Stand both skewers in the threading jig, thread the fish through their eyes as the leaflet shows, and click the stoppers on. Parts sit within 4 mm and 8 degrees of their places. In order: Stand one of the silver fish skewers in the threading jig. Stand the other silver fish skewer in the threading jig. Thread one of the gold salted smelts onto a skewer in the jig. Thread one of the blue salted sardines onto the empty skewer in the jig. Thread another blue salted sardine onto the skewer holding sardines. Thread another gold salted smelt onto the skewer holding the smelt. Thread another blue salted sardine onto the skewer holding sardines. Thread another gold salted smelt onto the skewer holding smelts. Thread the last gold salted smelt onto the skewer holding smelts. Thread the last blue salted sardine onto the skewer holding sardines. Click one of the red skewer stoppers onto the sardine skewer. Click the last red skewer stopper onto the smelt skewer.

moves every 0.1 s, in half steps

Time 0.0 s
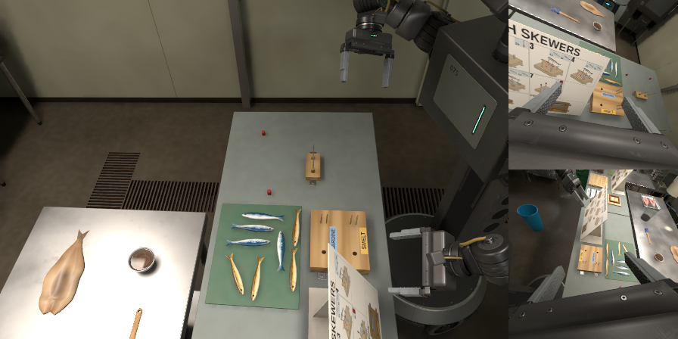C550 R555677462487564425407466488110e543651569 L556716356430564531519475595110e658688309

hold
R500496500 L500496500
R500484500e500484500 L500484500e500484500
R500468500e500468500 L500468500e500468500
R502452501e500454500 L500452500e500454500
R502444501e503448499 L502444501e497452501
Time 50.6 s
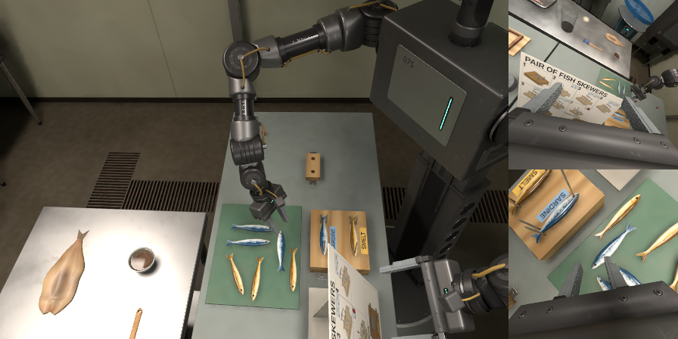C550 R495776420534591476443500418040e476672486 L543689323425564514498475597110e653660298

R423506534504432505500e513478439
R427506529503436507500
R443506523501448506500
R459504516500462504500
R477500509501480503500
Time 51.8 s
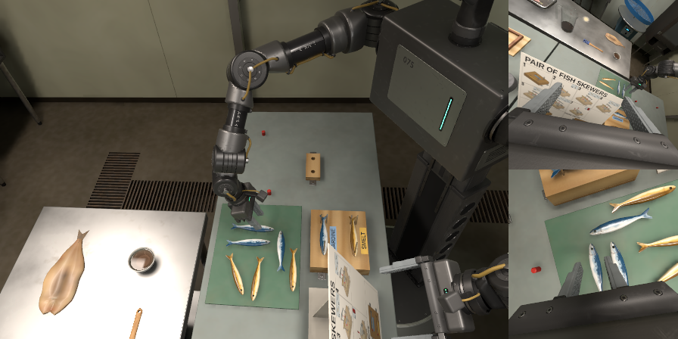C550 R480778426537593494485500401040e480669472 L543689323425564515498475597110e652660298

R502558501
R498550499
R500534500
R500516500
hold
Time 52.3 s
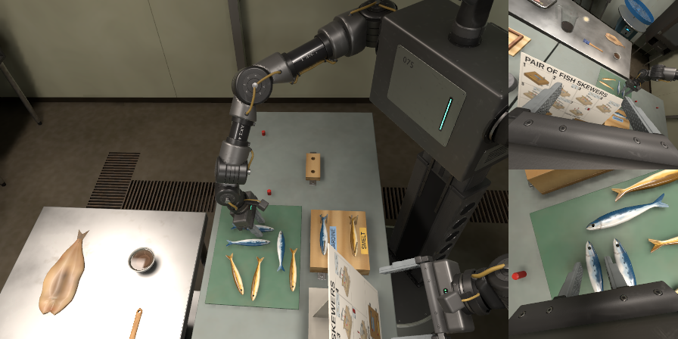C550 R480788426538593494485500401040e482678469 L543689322425564515498475597110e652660298

hold
R500500500500500500495
hold
hold
hold
hold
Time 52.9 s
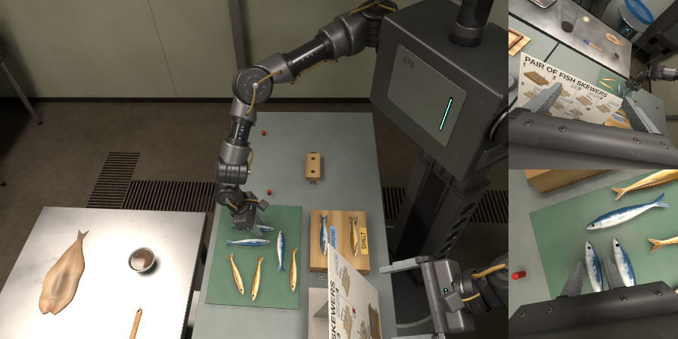C550 R480788426537593494485500401035e483678469 L543689323425564515498475597110e652660298

R502500501500500500495
hold
R500500500500500500495
hold
R500500500499500502495
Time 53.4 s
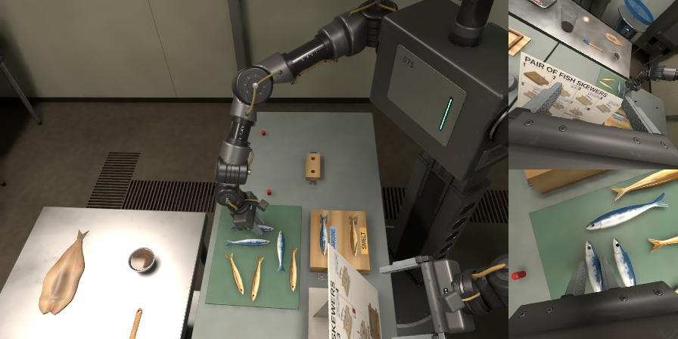C550 R480788426537593494485500401024e483678469 L543689323425564515498475597110e653660298

hold
R499500502500500500500
R499500502500500500495
hold
hold
R501482498
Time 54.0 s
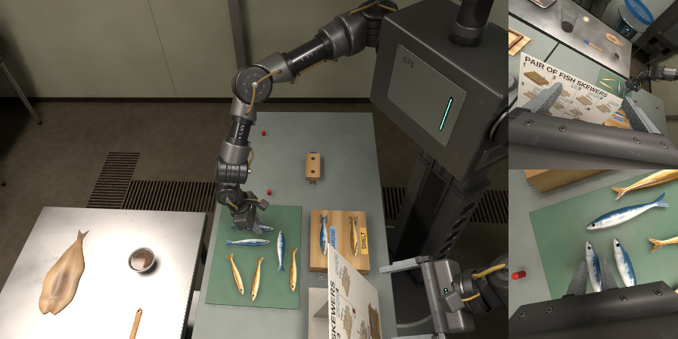C550 R480788427537593494485500401022e482678470 L543689323425564515498475597110e652660298

R506462499500504500500
R520442494500518500500
R541436491501534498500
R557444485501550498500
R567458481500558500500
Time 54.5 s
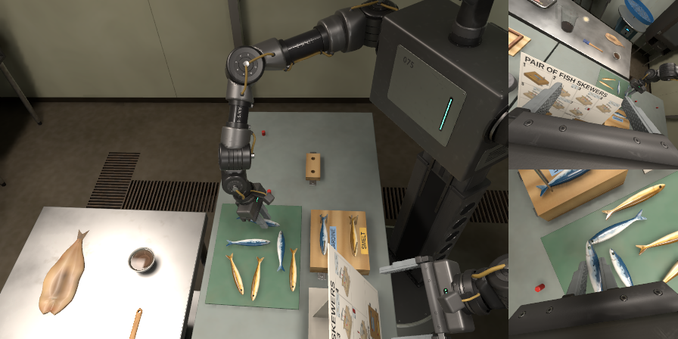C550 R487776424535593487465500406022e478668479 L543689323425564515498475597110e653660298

R572472480500564500500
R571476479498564499500
R571478482498564499500
R571476482498564499500
R571476482500564500500
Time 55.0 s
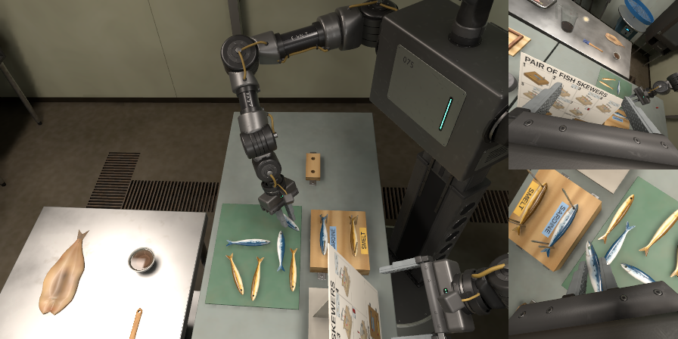C550 R504770420523593471422500437022e476670489 L543689323425564515498475597110e653660298

R571476482501566498500
R571478482501564498500e509508463
R571478482500564500500e512502444
R566478483500562500500e520494425
R561478487500556500500
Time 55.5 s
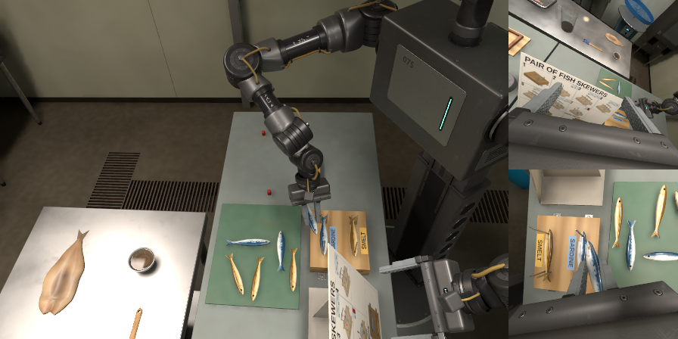C550 R521765415505593463401500487022e478671480 L543689323425564515498475597110e652660298

R547484490500544500500
R533490493500532500500
R517496496
hold
R499500502500502500500
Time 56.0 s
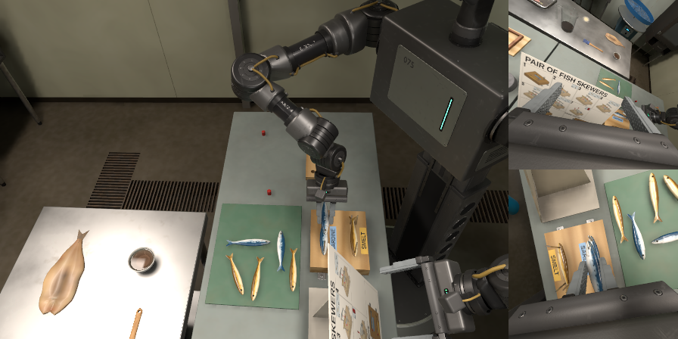C550 R528762413496593463400500510022e482670468 L543689322425564515498475597110e652660298

hold
hold
hold
hold
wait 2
R499502487
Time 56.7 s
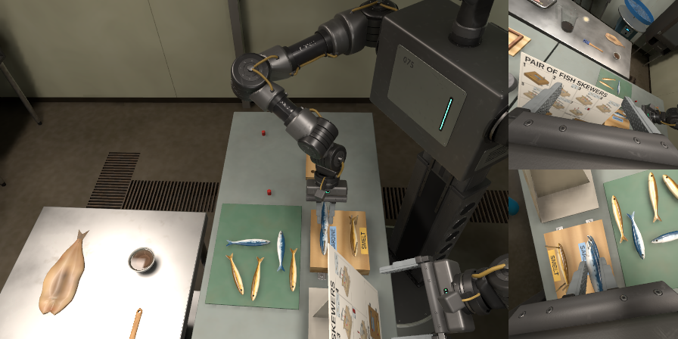C550 R528762413496593463401500511022e482670468 L543689323425564515498475597110e652660298

R497504475
R500504467
R501504469
R500506481
R499508494
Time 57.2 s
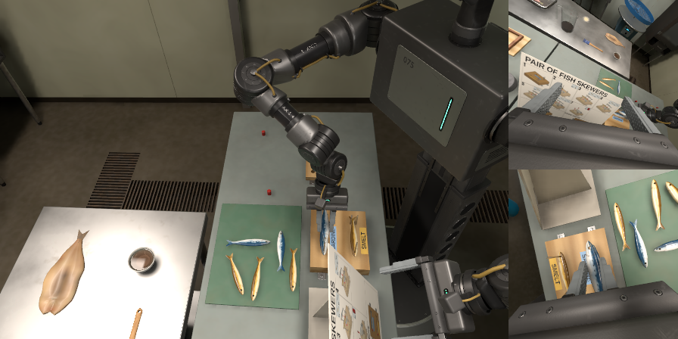C550 R528763407496593463401500511022e484671464 L543689322425564515498475597110e652660298

R499512502
R499516502
R500522500
R500528500
R500536500
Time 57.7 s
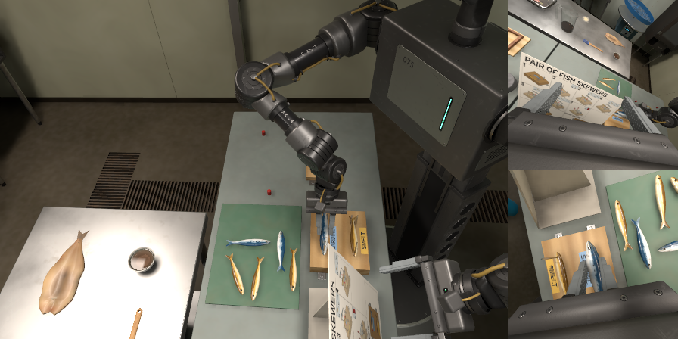C550 R528768407496593463401500511022e484675465 L543689323425564515498475597110e652660298

R500540500
R501540503
R499538502
R500528500
R500518500
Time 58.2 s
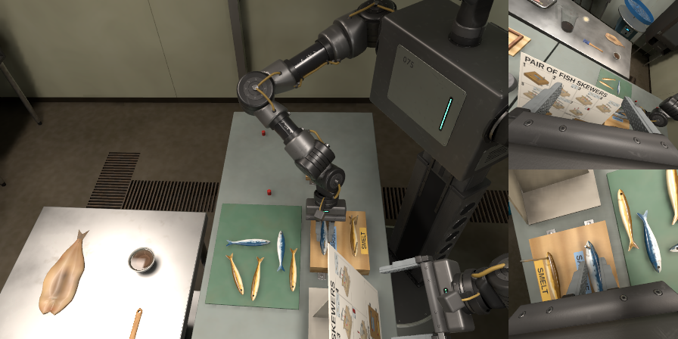C550 R528777407496593463401500511022e485683466 L543689323425564515498475597110e652660298

R502508501
hold
hold
hold
R500498500500500500514
hold
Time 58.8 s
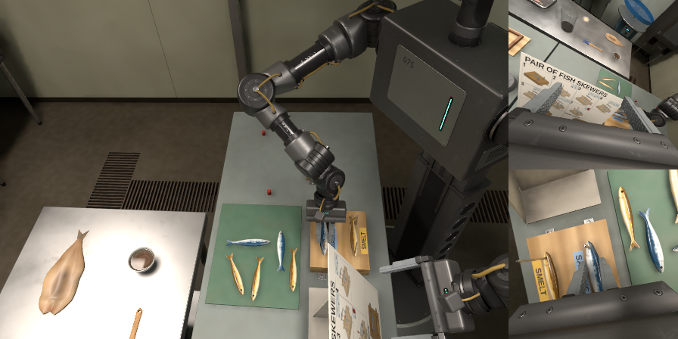C550 R528778407496593463401500511026e485684467 L543689323425564515498475597110e652660298

R500500500
hold
R497490501
R496468500e494468494
R475456498497500501496e485454509
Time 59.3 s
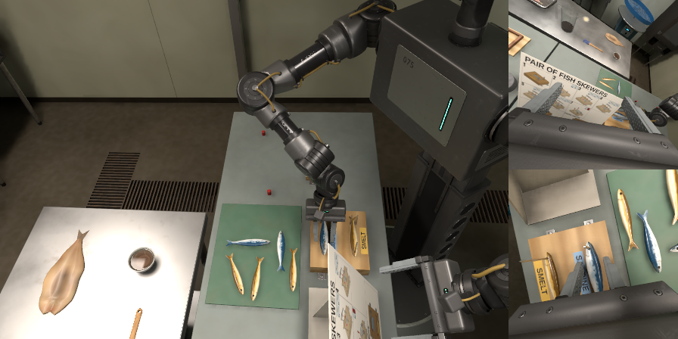C550 R527776407496593463401500511036e485682466 L543689323425564515498475597110e652660298

R441462495496502500500e475462539
R406480487493502500500e470476561
R390498475490502501500
R388510459489504502500
R395514444489504502500
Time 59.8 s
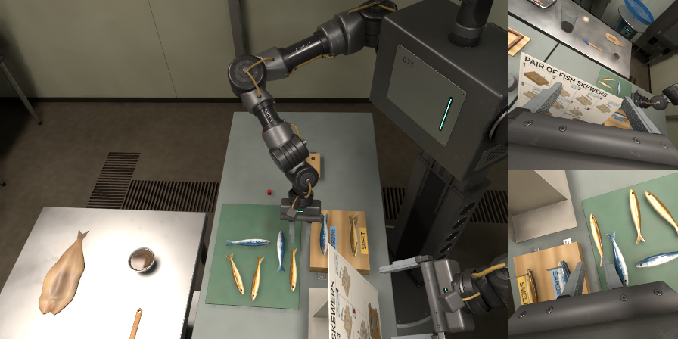C550 R507772403495590457401500512032e480677477 L543689323425564514498475597110e652661298

R402514430487504501500
R407514423487504501500
R409516423489504502500
R411514424489504502500
R423512431490504501500
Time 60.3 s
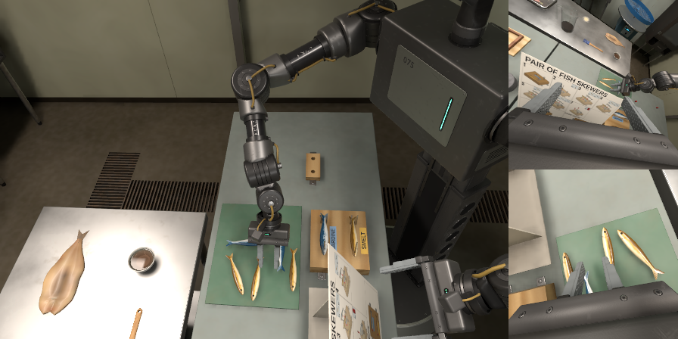C550 R483775385492586450401500515032e482682473 L543689323425564514497475597110e652661298

R444510447492502502500
R467506467494502501500
R486502484
hold
hold
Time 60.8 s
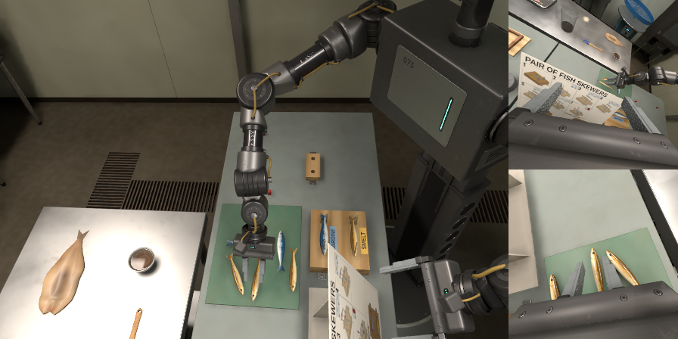C550 R475777377491584446401500517032e485685468 L543689322425564515498475597110e652661298

hold
hold
R500524500
R500546500
R501558503
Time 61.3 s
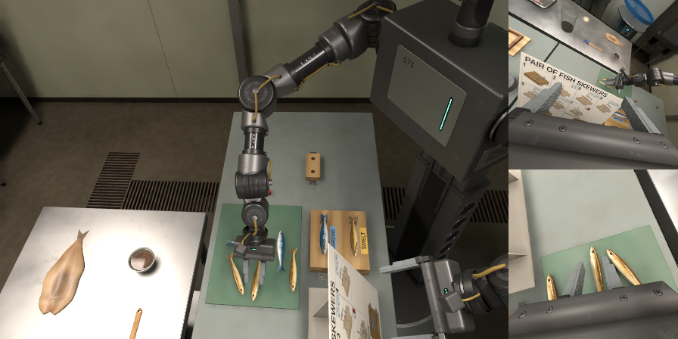C550 R475779377491584446401500517032e486689467 L543689323425564515498475597110e652661298

R497548501
R499532502
R503516499
hold
hold
